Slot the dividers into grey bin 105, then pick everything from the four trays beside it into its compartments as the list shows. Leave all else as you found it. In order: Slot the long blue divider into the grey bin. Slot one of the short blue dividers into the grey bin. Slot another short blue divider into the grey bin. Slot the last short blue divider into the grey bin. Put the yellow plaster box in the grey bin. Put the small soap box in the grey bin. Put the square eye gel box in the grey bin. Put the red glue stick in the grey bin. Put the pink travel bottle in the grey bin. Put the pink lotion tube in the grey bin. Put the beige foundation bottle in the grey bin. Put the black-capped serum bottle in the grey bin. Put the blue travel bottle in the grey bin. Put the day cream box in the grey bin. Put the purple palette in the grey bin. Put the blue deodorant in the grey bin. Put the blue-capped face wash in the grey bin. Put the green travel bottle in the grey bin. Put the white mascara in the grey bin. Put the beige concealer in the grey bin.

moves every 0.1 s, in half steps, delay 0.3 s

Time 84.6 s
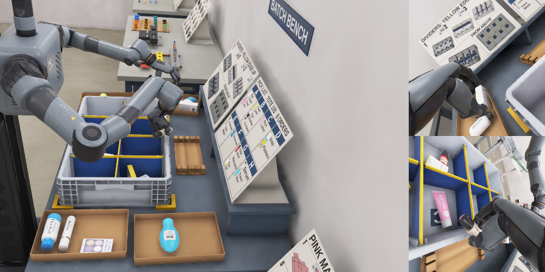C532 R477706587531593518422514561026t516525623i525567625m506567624r486562621e436665495 L479707690525597500403525502051t517487623i527420625m506420625r484420621e354666703

R476518552498482498500 L502556519
R487512524t502517496i499488497m500494498 L502532500500498500500
R494504507t502511498i499492498m500496499 L501510496
Rt502509498i499493498
hold
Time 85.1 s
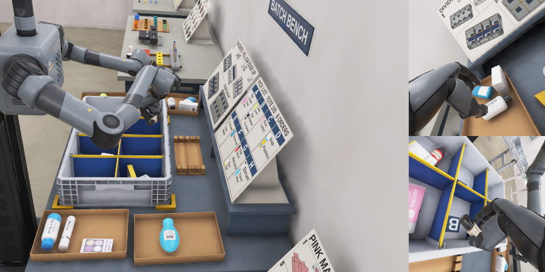C532 R468709609530593523411519541025t516524623i525566625m506566625r486559621e441666511 L480722705529596505406530485051t517487623i527420625m506420625r484420621e353678697

R500500500502500500500t501508499i500494499m500497499 L500504500
R503504503506500511500t501508499m500498499 L500526500
R503514505511500523500 L502548500
R503544507509500523500 L504560501500498498500
R503574507507500516500t501507499i500495498 L504560501
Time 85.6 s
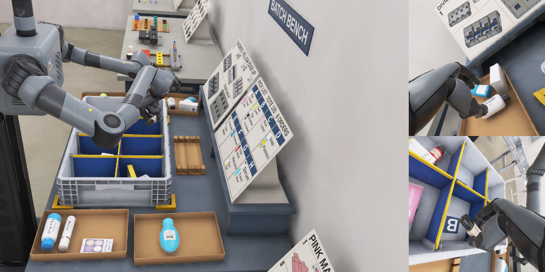C532 R468709609530592523411519541026t516523624i525566625m506566625r486559621e441666511 L480723705529596505406530485051t517487623i527420625m506420625r484420621e353678697

R502592502e485530511 L504552501502500500500
R500594500e485528511 L506534501
R498584500t501510498i500494499e487526514 L504516499500500500500
R500566500t502512498i499493499m500497499
R500546500t502513497i499492498
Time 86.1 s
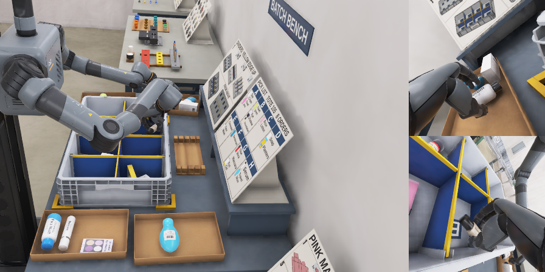C532 R468726610516594530409502542027t516523624i525566625m506566625r486559621e438675515 L481737705529595506406530485051t517487623i527420625m506420625r484420621e356686691

R500530500
R498514500t501508498i500494498
hold
R500502498
Rt501512498i500493498
